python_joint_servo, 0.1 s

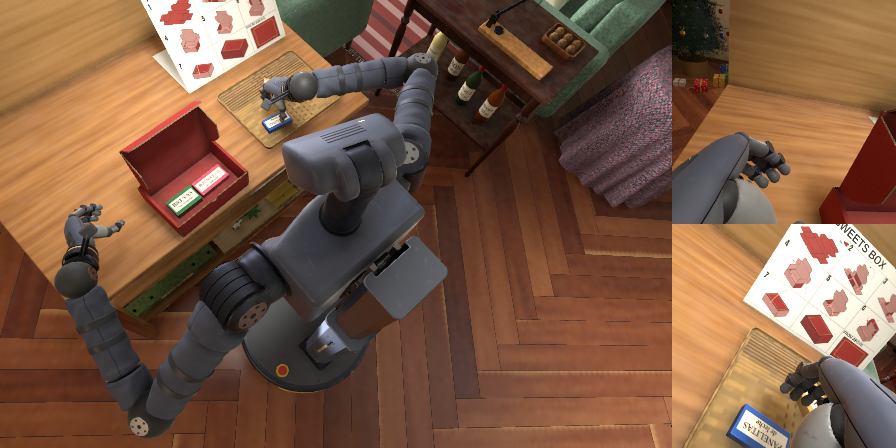R joints 78 60 -89 123 45 -73 75, 509 -225 885, 0 0 -100, 100 -8 0, 67, tips 15 6 124, 21 88 125, 4 88 125, -13 88 122, -27 90 109. L joints -17 50 24 124 71 -56 47, 464 322 930, 24 -70 -67, -94 -33 0, 50, tips 15 -15 124, 21 -80 126, 4 -79 125, -12 -80 122, -28 -81 109. Torso joints 645. Base. Camera -91 286 1917, 18 -36 -91, -66 -73 16
right.servo_j([1.367, 1.040, -1.558, 2.146, 0.777, -1.281, 1.308])
right.gripper.move(0.067)
right.move_thumb(0.015, 0.006, 0.124)
right.move_index(0.021, 0.088, 0.125)
right.move_middle(0.004, 0.088, 0.125)
right.move_ring(-0.013, 0.088, 0.122)
right.move_little(-0.027, 0.090, 0.109)
left.servo_j([-0.290, 0.865, 0.425, 2.164, 1.237, -0.980, 0.829])
left.gripper.move(0.050)
left.move_thumb(0.015, -0.015, 0.124)
left.move_index(0.021, -0.080, 0.126)
left.move_middle(0.004, -0.079, 0.125)
left.move_ring(-0.012, -0.080, 0.122)
left.move_little(-0.028, -0.081, 0.109)
torso.move(0.645)
base.move(0.000, 0.000, 0.000)

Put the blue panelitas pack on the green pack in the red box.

right.servo_j([1.314, 1.050, -1.575, 2.103, 0.717, -1.223, 1.312])
left.servo_j([-0.292, 0.865, 0.427, 2.164, 1.238, -0.980, 0.827])
left.move_little(-0.028, -0.082, 0.109)
